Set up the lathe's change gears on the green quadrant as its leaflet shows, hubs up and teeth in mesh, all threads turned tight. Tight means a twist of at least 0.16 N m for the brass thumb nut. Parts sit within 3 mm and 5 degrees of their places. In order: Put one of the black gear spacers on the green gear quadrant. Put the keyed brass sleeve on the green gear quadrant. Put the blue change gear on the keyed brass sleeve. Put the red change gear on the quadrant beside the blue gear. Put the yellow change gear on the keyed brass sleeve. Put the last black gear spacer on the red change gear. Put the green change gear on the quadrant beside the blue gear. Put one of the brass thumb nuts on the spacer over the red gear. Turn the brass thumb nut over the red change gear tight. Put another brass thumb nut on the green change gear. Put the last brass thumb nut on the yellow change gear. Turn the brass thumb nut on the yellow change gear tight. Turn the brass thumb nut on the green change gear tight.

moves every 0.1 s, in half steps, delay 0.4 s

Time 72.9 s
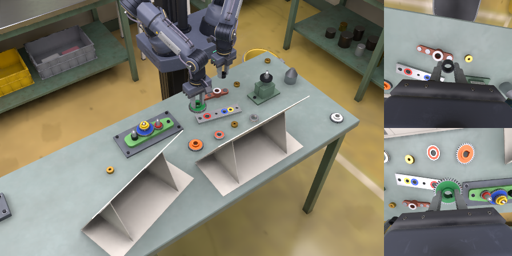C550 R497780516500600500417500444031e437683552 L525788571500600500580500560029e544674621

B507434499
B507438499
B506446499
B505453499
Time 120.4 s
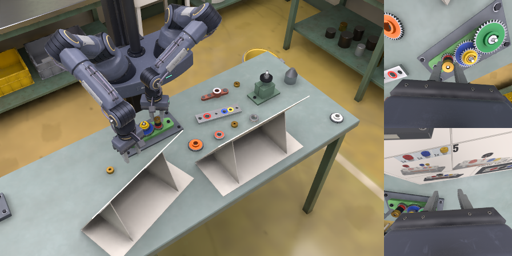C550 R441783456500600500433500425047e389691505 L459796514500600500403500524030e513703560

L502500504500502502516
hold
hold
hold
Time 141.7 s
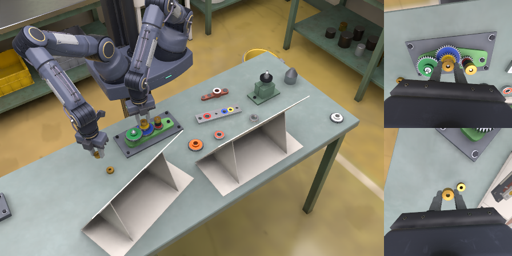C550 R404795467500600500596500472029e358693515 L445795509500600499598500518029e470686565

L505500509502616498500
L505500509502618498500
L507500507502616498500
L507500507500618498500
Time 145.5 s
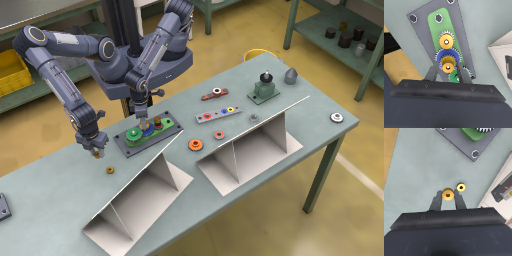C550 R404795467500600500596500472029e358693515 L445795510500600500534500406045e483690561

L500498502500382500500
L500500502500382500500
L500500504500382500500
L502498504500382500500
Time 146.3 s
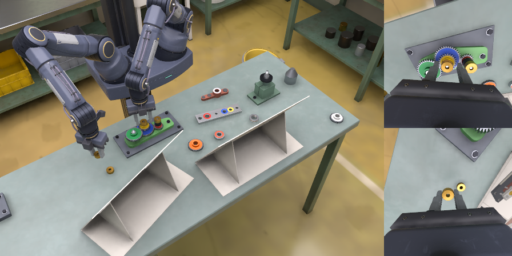C550 R404795467500600500596500472029e358693515 L445795510500600500589500546045e466686567

L502500502500384500500
L502498502500382500500
L500498502500382500500
L500498504500382500500
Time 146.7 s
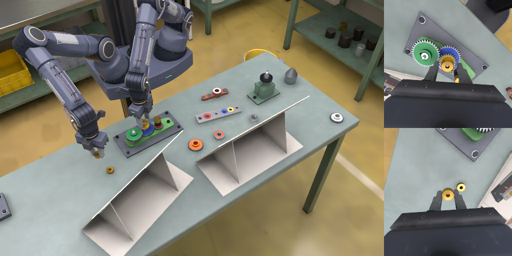C550 R404795467500600500596500472029e358693515 L445795510500600500523500597045e456686569

L500498504500386500500
L502498502500398498500
L502500502500418498460
L500500502500450500460
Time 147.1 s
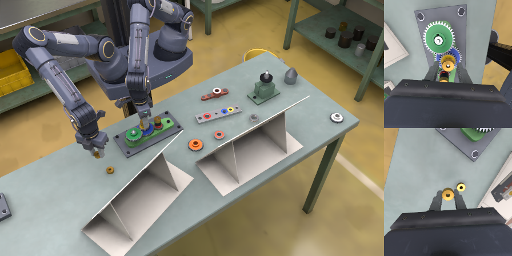C550 R404795467500600500596500472029e358693515 L445795510500600500442500581045e447688572

L500498502498482500460
L502498502498498500462
hold
hold
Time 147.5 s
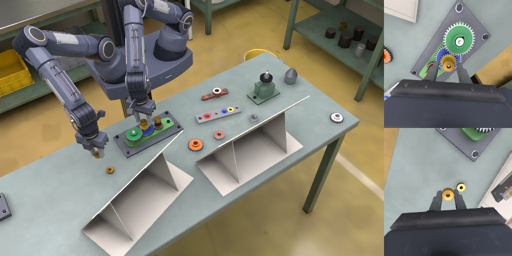C550 R404795467500600500596500472029e358693515 L445795510500600501404500526045e441691574

hold
hold
L504498502500530500500
L504498502500560500500
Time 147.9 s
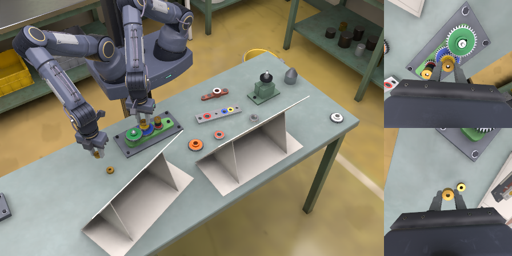C550 R404795467500600500596500472029e358693515 L445795510500600500403500523029e440691574

L504498502500590500500
L504498502500608500500
L504498502500616500500
L502498504500618500500
L502498504500620500500
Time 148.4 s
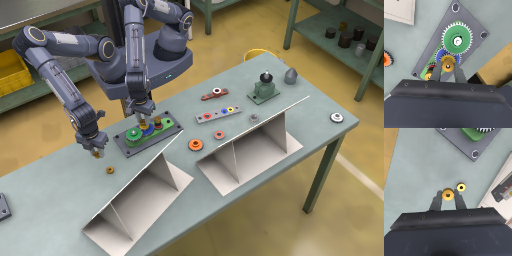C550 R404795467500600500596500472029e358693515 L445795510500600500418500557029e444689573

L502498504500618500500
L502498504500618500500
L502498504500620500500
L501498506500618500500
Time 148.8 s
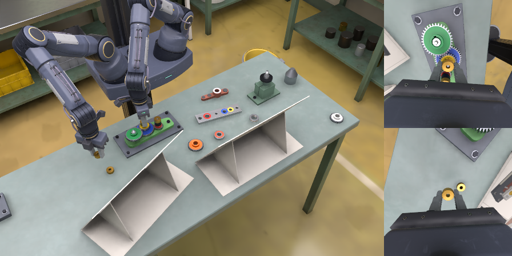C550 R404795467500600500596500472029e358693515 L445795510500600500489500599029e454686570

L501500506500620500500
L503500506500620500500
L503500506500620500500
L503498506502620500500
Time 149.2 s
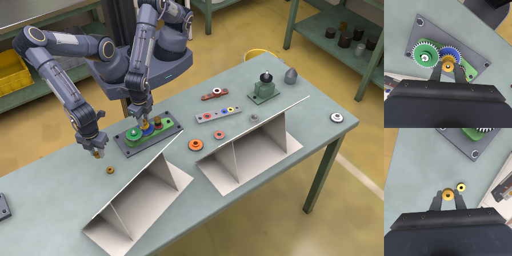C550 R404795467500600500596500472029e358693515 L445795509500600500566500575029e463686567

L503498508502622500500
L503498508502620500500
L505498509502618500500
L505498507500618500500
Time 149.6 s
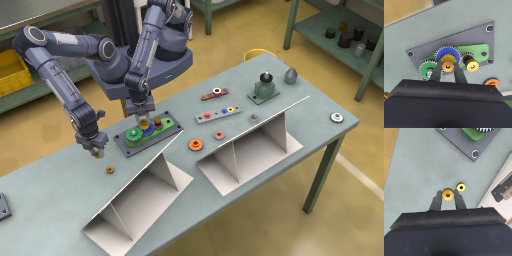C550 R403795467500600500596500472029e358693515 L445795509500600499600500499029e472687564

L505500507502616498500
L505500507502620498500
L505500507500618498500
L505500507500622498500
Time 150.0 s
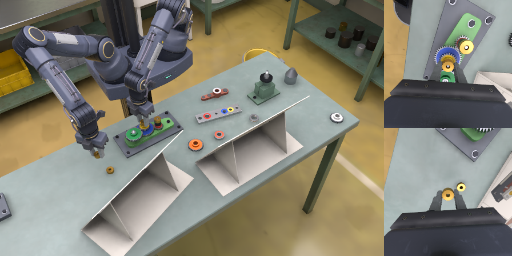C550 R403795467500600500596500472029e358693515 L444795509499600499565500424029e481689562

L505500507500620498500
L506500505500618500500
L506500505500618500500
L506500505500620500500
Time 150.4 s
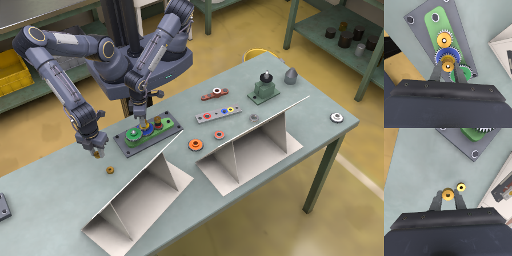C550 R404795467500600500596500472029e358693515 L444795510500600500484500401029e488693559

L506500505500618500500
L506500505500618500500
L506500503500618500500
L504498502500604500500
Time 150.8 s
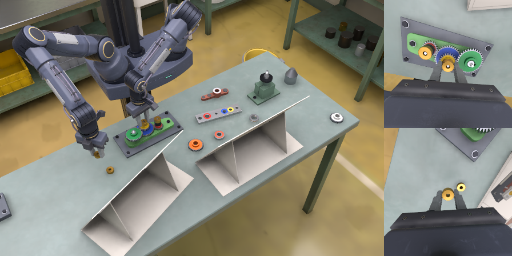C550 R404795467500600500596500472029e358693515 L444795510500600500415500447029e495698557

L504498502500586500516
L504498502500550500500
L504498504500520500500
hold
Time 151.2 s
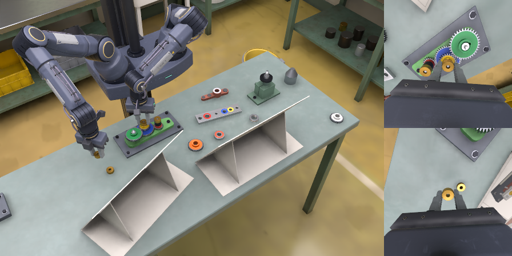C550 R404795467500600500596500472029e358693515 L445795510500600500403500525029e500703555

hold
L500498502
hold
hold
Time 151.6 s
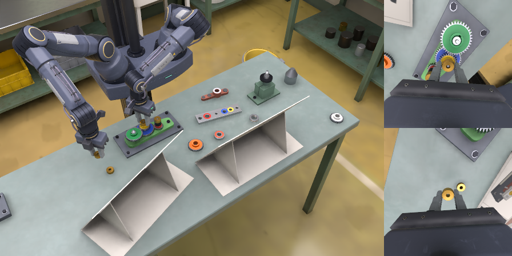C550 R404795467500600500596500472029e358693515 L445795510500600500411500546045e501705555

hold
L502498502498472500500
L502500502498440500500e494494501
L500498502500410500500
L500498504500392500500
L500498502500386500500
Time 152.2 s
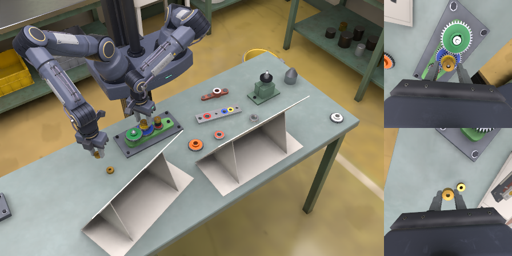C550 R404795467500600500596500472029e358693515 L445795510500600500408500540045e501704555

L500498504500384500500
L502498502500384500500
L502498502500382500500
L500498502500384500500
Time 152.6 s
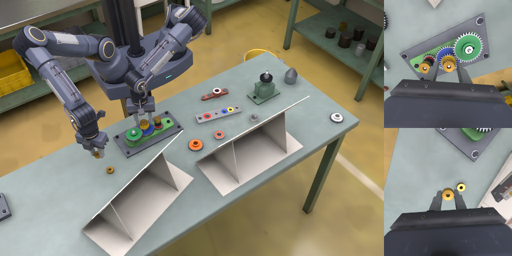C550 R404795467500600500596500472029e358693515 L445796510500600500405500469045e497700556

L500498502500384498500
L500498504500382498500
L500498504500382500500
L502498502500382500500
